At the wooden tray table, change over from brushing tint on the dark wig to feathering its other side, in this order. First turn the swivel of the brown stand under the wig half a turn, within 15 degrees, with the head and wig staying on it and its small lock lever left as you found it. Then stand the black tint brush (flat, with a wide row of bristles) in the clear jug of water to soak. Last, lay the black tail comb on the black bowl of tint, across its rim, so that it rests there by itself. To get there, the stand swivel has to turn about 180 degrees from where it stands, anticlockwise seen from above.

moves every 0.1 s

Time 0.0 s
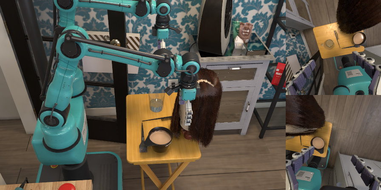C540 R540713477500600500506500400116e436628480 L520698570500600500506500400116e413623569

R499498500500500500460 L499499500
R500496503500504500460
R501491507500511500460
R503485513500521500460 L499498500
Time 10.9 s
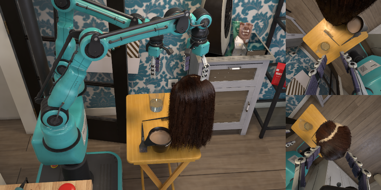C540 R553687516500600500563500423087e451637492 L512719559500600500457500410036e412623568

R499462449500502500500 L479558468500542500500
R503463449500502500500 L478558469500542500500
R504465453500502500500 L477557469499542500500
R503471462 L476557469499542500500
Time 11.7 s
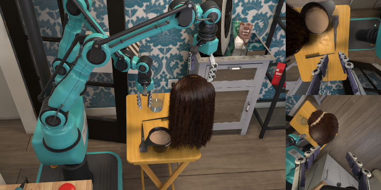C540 R555671494500600500561500421087e454638485 L498758539500600500402500482036e426627561

L487530484499523500500
L492517491499513500500
hold
hold
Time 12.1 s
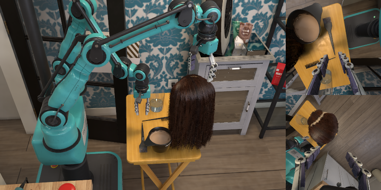C540 R555671494500600500561500421087e454638485 L496764536500600500400500498036e432630558

hold
L499498500500500500500
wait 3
R499498501 L499498500
hold
hold
L499498501
hold
hold
R498501501 L499501500
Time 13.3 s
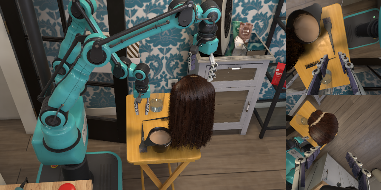C540 R555671494500600500561500421087e454638485 L496764536500600500400500498036e432629558

R498507501e503511500 L499507500e502510499
R498517501e503521500 L499516500e502519499
R499526500e503529500 L499526500e503528499
R499531500e502530500 L499531500e505531498
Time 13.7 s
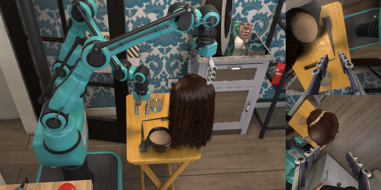C540 R555676494500600500561500421087e454643485 L496769536500600500400500498036e432634558

R499532500e501529500 L499532500e507532498
R499529500e502530500 L499529500e504530499
R499521500e506532500 L499522500e499527501
R499512501e507525501 Le497518501
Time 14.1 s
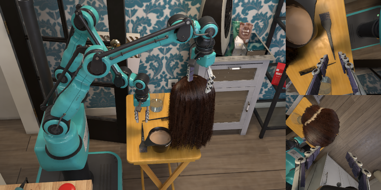C540 R555686494500600500561500421087e454652485 L496779536500600500400500498036e432644557

Re506515501 L499504501
hold
hold
R499499500
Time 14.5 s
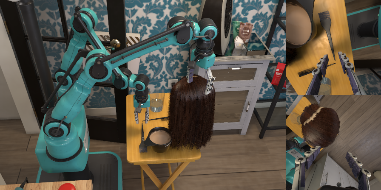C540 R555688494500600500561500421087e454655485 L495780536500600500400500498036e431646558

hold
hold
L500508499
L501517498
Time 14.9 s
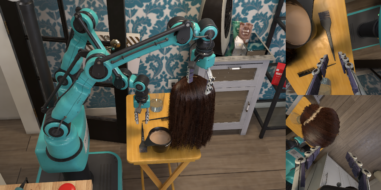C540 R555688494500600500561500421087e454655485 L495782536500600500400500498036e432646558

L502529497
L502534497
L501531498
L500525499
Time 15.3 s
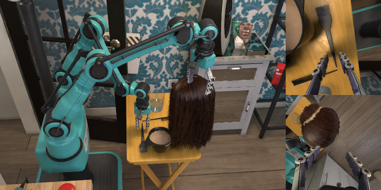C540 R555688494500600500561500421087e454655485 L496792535500600500400500498036e442652554

L499518500
L499513500
L499507500
L500504500
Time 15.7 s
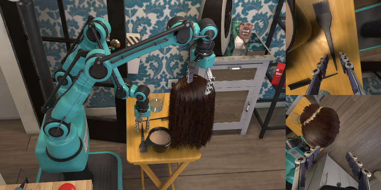C540 R555688494500600500561500421087e454655485 L496796535500600500400500498036e446655553

hold
hold
L500502500500500500490
L500499500500500500490
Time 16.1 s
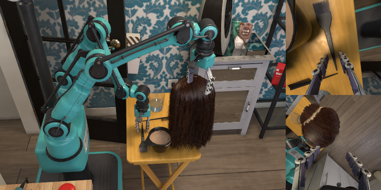C540 R555688494500600500561500421087e454655485 L496796535500600500400500498031e446655553

L500499500500500500490
L500499500500500500474
L499499500
hold
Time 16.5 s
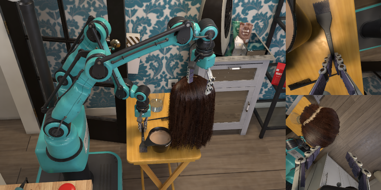C540 R555688494500600500561500421087e454655485 L496796535500600500400500498009e446655553

hold
L496491505
L494482512
L490470520501500500500
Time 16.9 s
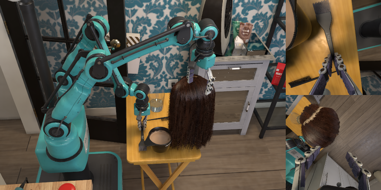C540 R555688494500600500561500421087e454655485 L495793537500600500400500498009e444653554

L489461526502501500500
L490454530504501500500
L494450532506501499500
L500447534510501499500
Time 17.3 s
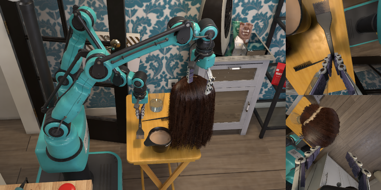C540 R555688494500600500561500421087e454655485 L493778547500600504400500499009e430645561

L505444534513502498500
L511442534517503498500
L516441534519503498500
L520441534522504498500
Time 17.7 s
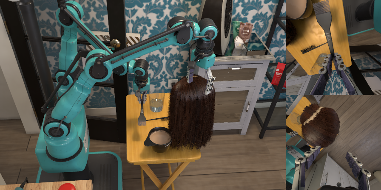C540 R555688494500600500561500421087e454655485 L497760558502598522400502502009e415640565

L522443535524504498500
L523448535526504498500
L523454535526504497500
L522460533527504497500
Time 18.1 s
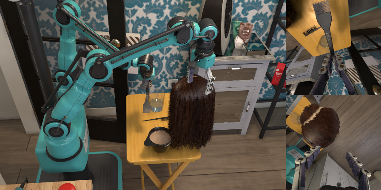C540 R555688494500600500561500421087e454655485 L504744569506588547400503507009e412640565

L521466532527505497500
L520471530528505498500
L519475529527505498500
L519479528527504497500
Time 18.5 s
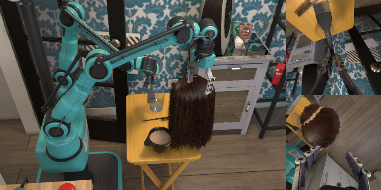C540 R555688494500600500561500421087e454655485 L511735579511570571401502513009e416641563

L519481528527504497500
L518484527526504497500
L516485524525504498500
L513487519520503498500
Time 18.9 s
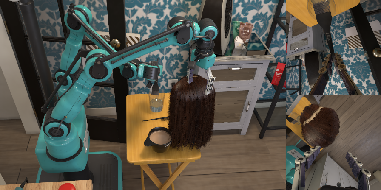C540 R555688494500600500561500421087e454655485 L517730588516547587402501518009e425643560

L509490514515502499500
hold
L501496504504501500500
hold
